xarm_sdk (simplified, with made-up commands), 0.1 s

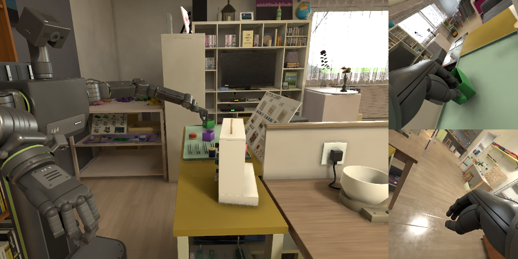R 583 -479 953, 14 -3 -99, 98 -17 14, 6, tips 12 30 104, 20 49 106, 6 49 105, -8 34 55, -18 33 50. L 530 722 839, 15 17 -97, -62 -75 -23, 0, tips 12 -33 104, 20 -44 106, 4 -44 105, -8 -34 51, -18 -34 46. Base. Camera 824 -718 1200, -24 93 -27, 97 24 -2
right.set_servo_cartesian([582.5, -478.8, 953.5, 172.0, 0.3, 80.1])
right.set_gripper_position(68)
right.move_thumb(12.3, 30.0, 104.1)
right.move_index(19.6, 48.8, 105.5)
right.move_middle(5.8, 49.3, 105.3)
right.move_ring(-8.0, 34.3, 54.9)
right.move_little(-18.0, 32.8, 49.7)
left.set_servo_cartesian([530.5, 721.9, 839.3, -166.9, -0.1, -39.6])
left.set_gripper_position(0)
left.move_thumb(12.3, -33.2, 104.5)
left.move_index(19.6, -43.9, 105.8)
left.move_middle(4.2, -44.2, 105.3)
left.move_ring(-8.4, -33.6, 51.3)
left.move_little(-17.7, -33.7, 46.3)
base.move(0.0, 0.0, 0.0)

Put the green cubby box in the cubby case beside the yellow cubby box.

right.set_servo_cartesian([582.5, -478.9, 953.4, 172.0, 0.2, 80.1])
right.set_gripper_position(69)
right.move_thumb(12.4, 30.4, 104.1)
right.move_middle(6.6, 49.6, 105.3)
right.move_little(-17.9, 32.8, 49.8)
left.set_servo_cartesian([537.0, 685.5, 859.4, -167.0, 0.0, -42.3])
left.move_thumb(14.6, -46.8, 98.9)
left.move_index(17.8, -36.0, 102.5)
left.move_middle(4.7, -38.4, 101.5)
left.move_ring(-8.4, -33.6, 50.1)
left.move_little(-17.6, -33.6, 45.1)
base.move(0.0, -0.2, 0.0)
